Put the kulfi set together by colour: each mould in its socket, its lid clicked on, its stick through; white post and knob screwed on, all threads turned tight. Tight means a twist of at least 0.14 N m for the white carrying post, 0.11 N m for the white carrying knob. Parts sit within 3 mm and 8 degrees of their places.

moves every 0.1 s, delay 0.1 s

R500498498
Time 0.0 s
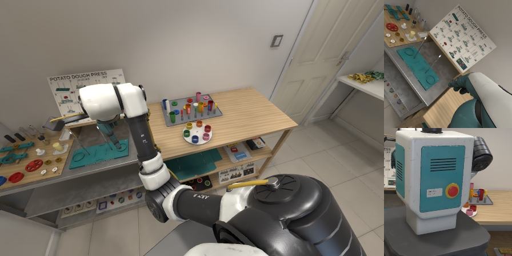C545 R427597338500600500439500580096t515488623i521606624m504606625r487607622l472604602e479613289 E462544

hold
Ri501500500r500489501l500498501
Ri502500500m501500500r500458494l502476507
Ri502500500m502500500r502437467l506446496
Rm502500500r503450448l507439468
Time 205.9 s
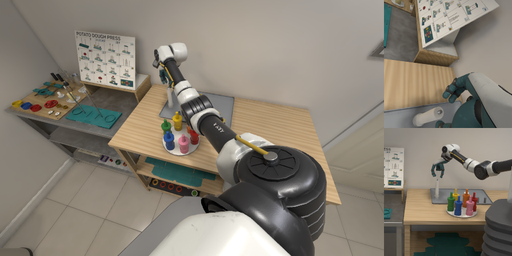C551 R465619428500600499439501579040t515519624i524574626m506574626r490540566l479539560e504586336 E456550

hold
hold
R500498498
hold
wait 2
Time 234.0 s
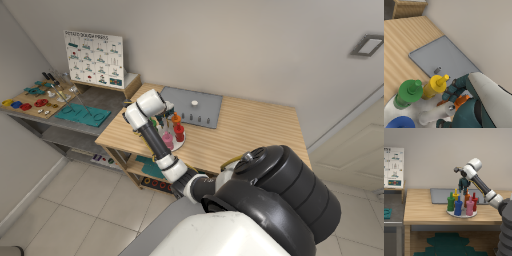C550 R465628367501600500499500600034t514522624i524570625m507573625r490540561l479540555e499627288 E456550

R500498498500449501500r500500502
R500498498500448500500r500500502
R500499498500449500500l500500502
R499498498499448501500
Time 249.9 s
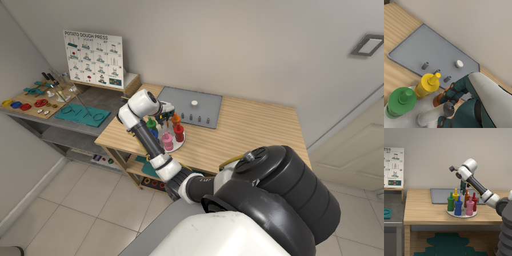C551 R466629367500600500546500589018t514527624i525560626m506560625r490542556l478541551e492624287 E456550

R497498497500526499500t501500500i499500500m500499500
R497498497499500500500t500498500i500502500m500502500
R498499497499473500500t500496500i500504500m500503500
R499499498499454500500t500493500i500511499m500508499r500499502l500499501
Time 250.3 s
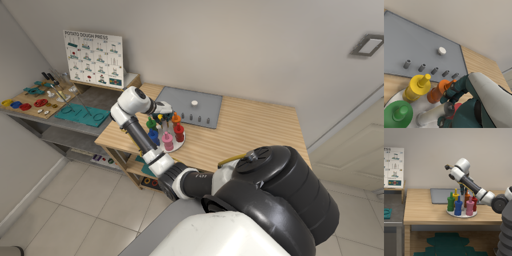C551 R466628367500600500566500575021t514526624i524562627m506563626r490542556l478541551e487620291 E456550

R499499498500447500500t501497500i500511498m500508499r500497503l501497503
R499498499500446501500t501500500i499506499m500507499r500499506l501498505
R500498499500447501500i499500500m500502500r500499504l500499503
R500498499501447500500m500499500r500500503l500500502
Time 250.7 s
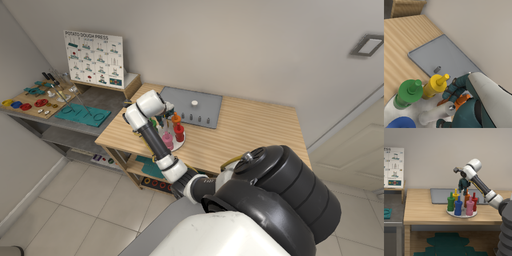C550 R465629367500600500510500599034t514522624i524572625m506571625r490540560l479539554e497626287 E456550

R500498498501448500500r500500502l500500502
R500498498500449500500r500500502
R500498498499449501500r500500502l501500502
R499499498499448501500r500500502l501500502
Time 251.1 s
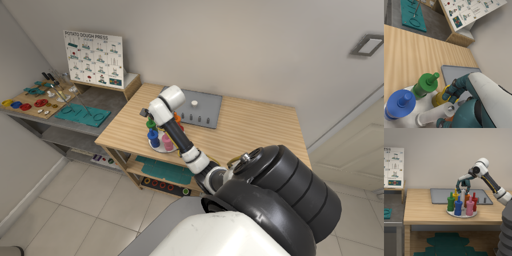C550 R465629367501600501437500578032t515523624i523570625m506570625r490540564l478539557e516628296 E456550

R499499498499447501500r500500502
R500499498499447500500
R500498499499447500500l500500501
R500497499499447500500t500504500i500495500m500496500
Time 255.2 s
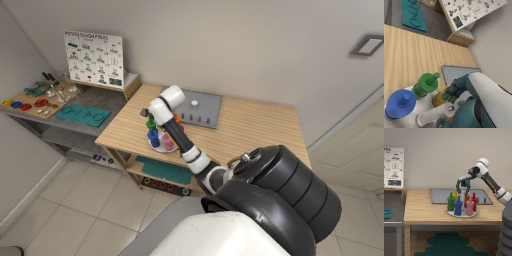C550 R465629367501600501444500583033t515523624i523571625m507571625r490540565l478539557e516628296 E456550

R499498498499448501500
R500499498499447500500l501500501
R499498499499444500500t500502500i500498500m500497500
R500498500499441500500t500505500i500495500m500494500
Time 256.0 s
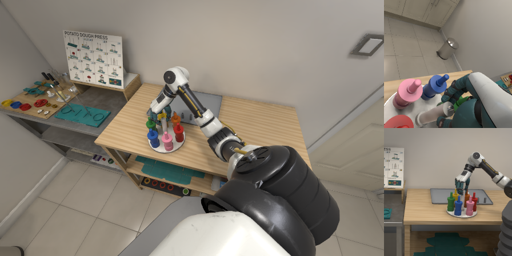C551 R465629366500600500413500452023t515526625i524565625m507563626r490540566l479539559e528612322 E456550

Ri500495500m500494500
Ri500494500m500499499
Rt500505499i500499499m500498498
Rt500510498i499498499m500496498r500500498l500500499
R501498499500504500500t501516496i499495497m499493497r500500497l500500497
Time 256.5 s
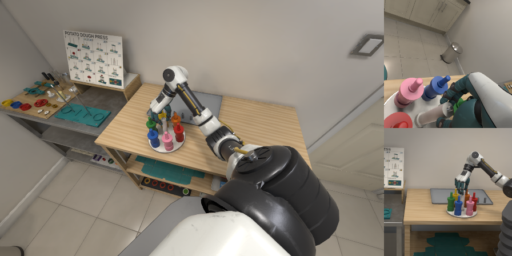C551 R465629366499600500414499448020t515525625i524560626m507560626r490540566l479539559e526611323 E456550

R501498499500516500500t502521494i498491497m499490496
R500498498500528500500i498490496m499489495r500500497l501500497
R500498498500534500500t502520494i498489497m499488495r500500497
R500498498500533500500t503523492i498488496m499487494l500501498
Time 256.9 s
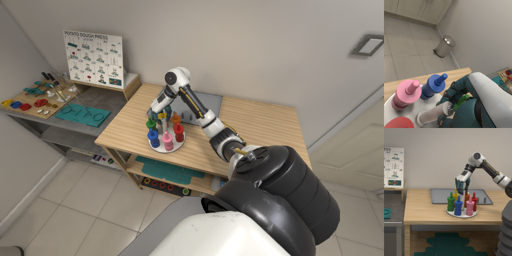C551 R465629366500600500406500465017t515528624i523561625m506560625r491540563l479539556e531612321 E456550

R500498498500528500500t504526491i498487495m500486493r499500497l500500498
R500498498501523500500t504528490i498486495m500485493l500500498
R500498498501520500500r500501497l500501498
R500498498500519500500l500501498
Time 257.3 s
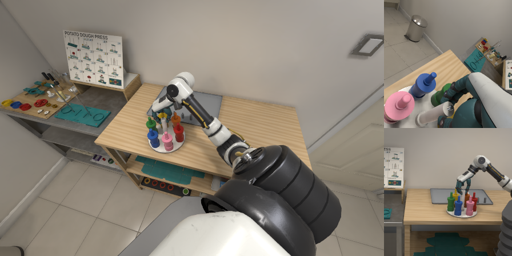C551 R465629367499600500400499503016t514528624i524560625m507559625r490540559l479540553e537616316 E456550

R500498498500519500500
R499498498500519500500r499501499l500501499
R499498497500519499500
R500498498500519499500
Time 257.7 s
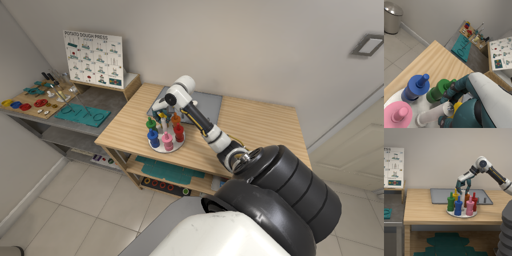C551 R465629367499600500404499529016t513528624i524560625m507560626r490541557l478541552e536620311 E456550

R500498498500520500500t508528490r500502499
R500498498500518500500
R500498498500514500500
R500498498500509499500t510528490m498484492
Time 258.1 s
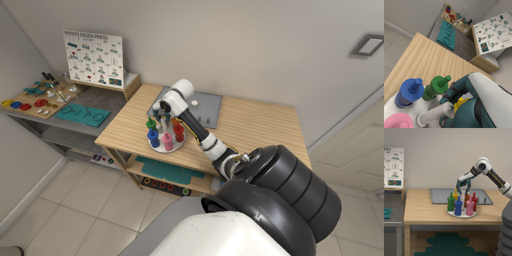C551 R465629367499600500415499552016t511528624i524559625m507560626r490543556l478542551e532624306 E456550

R500498498500507499500
R500498498500507499500t512528490
R500498498500507500500
R500498498500507500500
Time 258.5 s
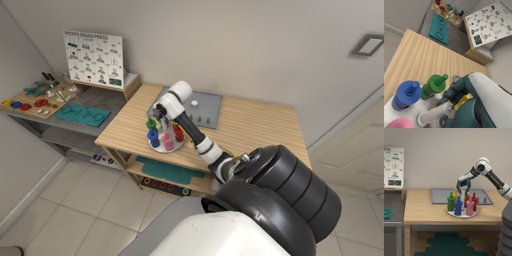C551 R465629367500600500421500561015t511529624i524559625m505559626r490543556l478542551e528625304 E456550

R500498498500500500500
hold
Rt513528489i497487494
hold
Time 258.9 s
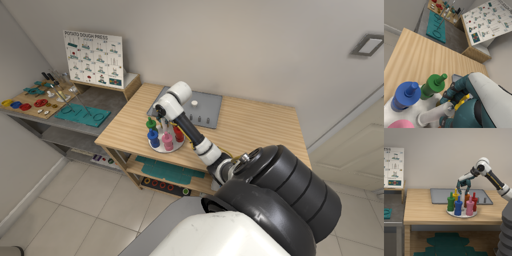C551 R465629367499600500423500563015t511529624i524559625m504559626r490543556l478542551e528626303 E456550

hold
Rt513526491
Rt506513497i498493498m501493497
R499497498t500499500i500501500m500501500
R499496498t500498500i500502500m500502500
Rt501496500i500504500m499504500
R500496499t502490500i500512500m500513499r500499502l500499502
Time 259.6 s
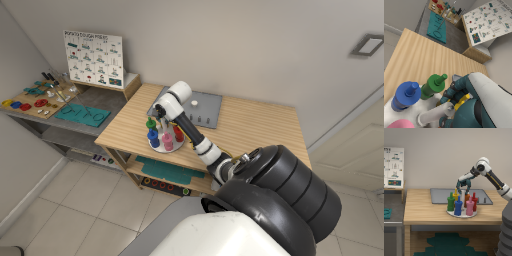C551 R465629367500600500422500563019t511527624i524561625m504561626r490543556l478542551e527626303 E456550

R501495500t502498500i500504500m501506499r500497503l501498503
R503490503t502490500i500513500m501513500r500498506l501497503
R505483508500502500500t502492500i500511500m501510500r500499505l501499505
R510479518500503500500m501509500
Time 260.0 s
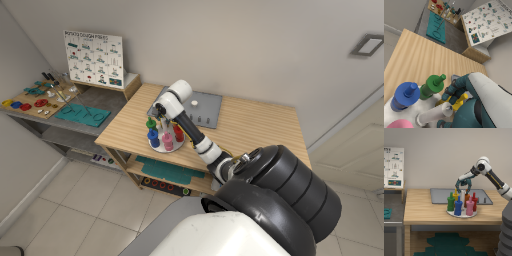C550 R466627367500600500422500563035t513521624i524570625m505572625r490540560l479539554e528625305 E456550

R516480527500505500500t501497500i499504500r500500502
R522487537500506500500r500500502l500500502
R526493543501507500500r500500502
R528502546501507500500r500500502l500500502
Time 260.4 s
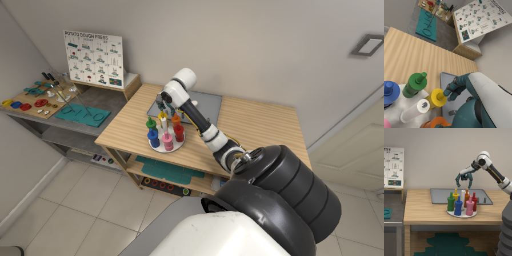C551 R471620377500600500426500567052t515513624i524580625m506580625r490540564l479539558e535618315 E456550

R528508546501508500500
R527514546500508500500r500500501
R528519547500508500500
R528523547501507500500
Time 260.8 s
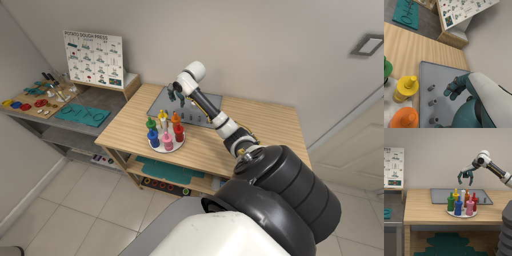C551 R482624395500600500433500575052t515513624i523580625m506581625r490540566l479539560e543610321 E456550

R528524546501507500500
R528525546501508500500
R527525545501508499500
R524526540502507499500
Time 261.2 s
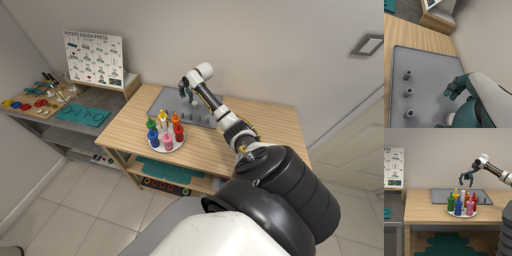C551 R492632412499600499440501580052t515513624i523580625m506581625r490540566l479539560e542605326 E456550

R519524534502505499500
R513522523501504500500
R508518513
R504511504
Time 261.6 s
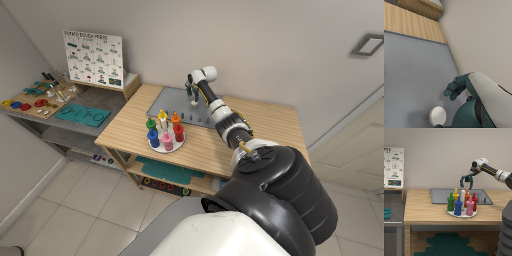C551 R502643428500600499448500585052t515513624i523580625m506581625r490540566l479539560e534601331 E456550

R501503500
R499499498501500499500
hold
hold
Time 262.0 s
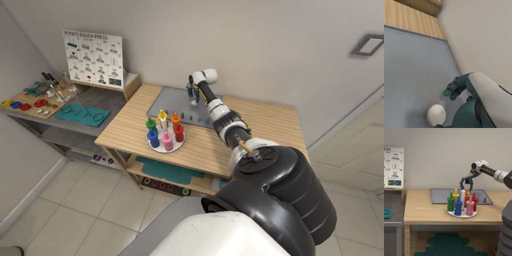C551 R503646430500600500449500586052t515513624i523580625m506581625r490540566l479539560e532600331 E456550

hold
R500504498
R501510498
R501515498
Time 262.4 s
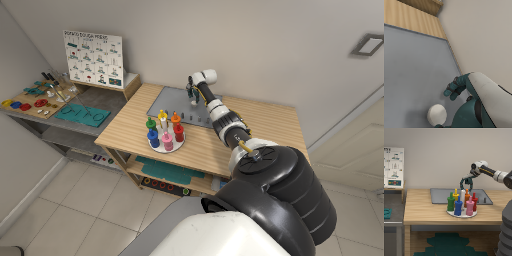C551 R503648430500600500449500586052t515513624i523580625m506581625r490540566l479539560e532600331 E456550

R500516498t500505500i500495500m500495500
R500514498
R500510497t500505500i500495500m500495500
R500505498t500504500i500495500m500495500
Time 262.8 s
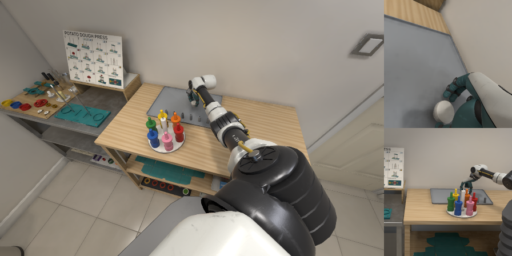C551 R503655430500600500448500586044t515517624i523576625m506576625r490540566l479539560e530601331 E456550

Rt500504500i500495500m500495500
Rt500504500i500495500m500495500
Rt500504500i500495500m500495500
Rt500499500i500495500m501500500
Rt500504499i500499499m500498499l500500499
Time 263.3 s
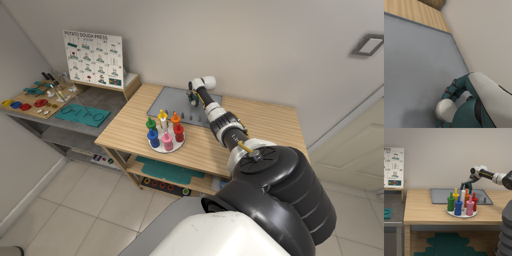C551 R503656430500600500449500586035t515520625i523570626m506571626r490540566l479539560e529601331 E456550

Rt501511498i500498499m500496498r500500498l500500498
Rt501515497i499497499m500494498r500500497l501500497
Rt501510498m500495498r500500497
Rt501510498i499495499m500494498r500500497l501501497
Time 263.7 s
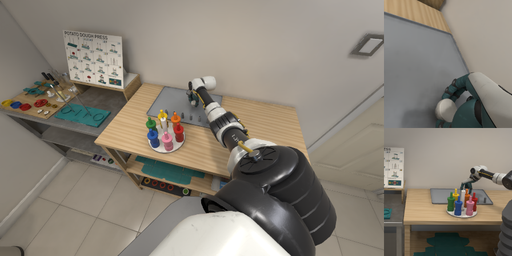C551 R503656430500600500449500586034t515521624i524570625m506571625r490540565l478539559e529601331 E456550

Rr500500497
R500497497r500500497l500500498
Rt500511498r500500497l500500498
Ri500494499l500500498
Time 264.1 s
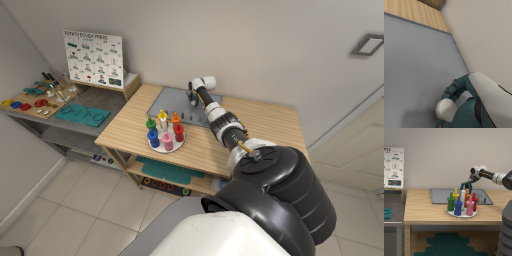C551 R503656430500600500448500586033t515522624i523570625m506571625r490540561l479540555e529601331 E456550

Rr500501497l500501498
Rt501512498l500501498
Rm500493498
R500494498r500501499l500501499
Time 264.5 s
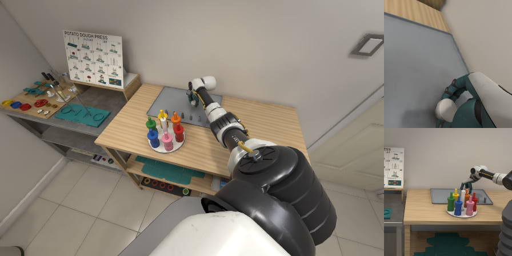C551 R503656430500600500449500586033t515522624i524569625m506571625r490541557l479541552e529601331 E456550

R500486498t501513498l500501499
R499478496r499501499
R497473492500498500500r499501499
R493470486500495500500t501514497i499494498
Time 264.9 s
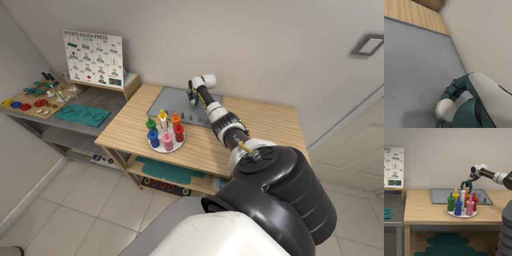C551 R503653430500600500449500586033t515522624i524569625m507571625r490542556l478542551e531601330 E456550

R489468479500491500500
R483467470500488500500r500501500
R479467462500485500500
R475467458499483501500
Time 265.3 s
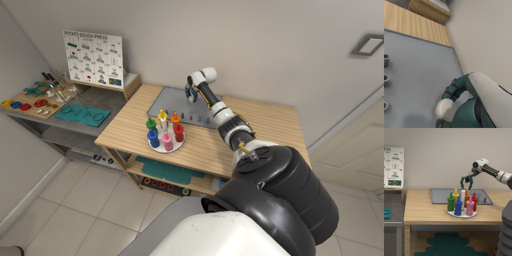C551 R500642424500600501442500581033t515522624i524569625m507571625r490542556l478542551e538603328 E456550

R475467456499482501500
R474468456499482500500
R475469457499483500500
R474470457499483500500
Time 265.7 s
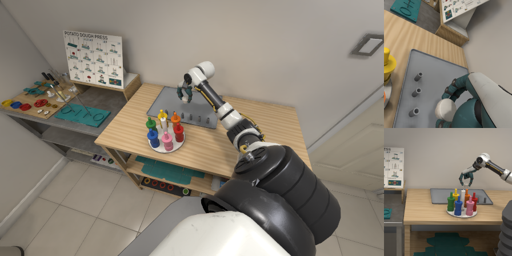C551 R489629407500600501423500564033t515522624i524569625m507571625r490543556l478542551e546605325 E456550

R475471457499483501500
R474475457499482501500
R475482457499482500500
R474487457500482500500
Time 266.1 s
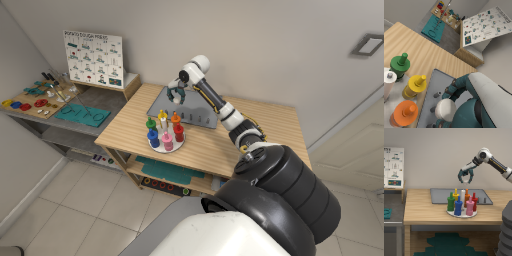C551 R480618390500600501411500545033t515522624i524569625m507571625r490543556l478542551e547605325 E456550

R474490458500483500500
R476492460500484500500
R479494465499486500500
R484495473499489500500
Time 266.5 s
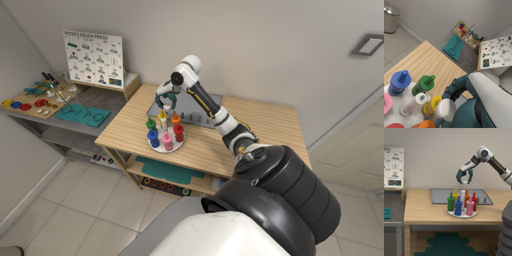C551 R470615374500600501403500523033t515522624i524569625m507571625r490543556l478542551e540609323 E456550

R489496482499492500500
R494497489
R497498494500498500500
hold
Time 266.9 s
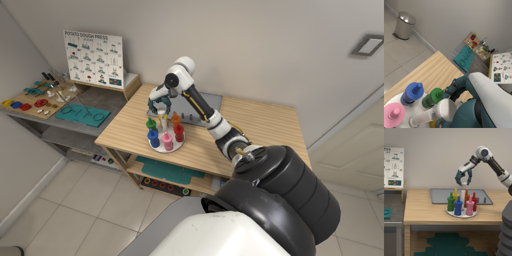C551 R465614367500600500401500512033t515522624i524569625m507571625r490543556l478542551e535612321 E456550

hold
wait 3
R499499500
hold
hold
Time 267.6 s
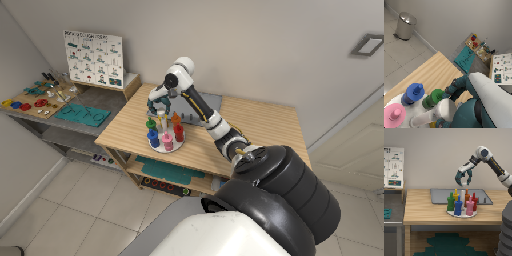C551 R465614366500600500401500511033t515522624i524569625m507571625r490543556l478542551e535612321 E456550

hold
R500502498
R500507498
R500509498
R500509499
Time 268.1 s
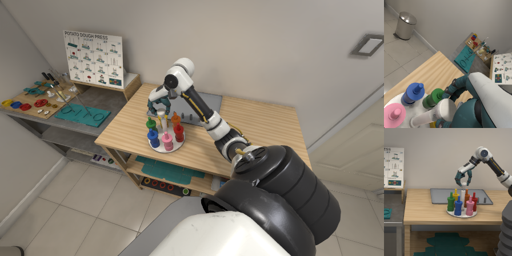C551 R465615367500600500401500511033t515522624i524569625m507571625r490543556l478542551e535613320 E456550

R500507499
R500506499
R499505498
R499504499
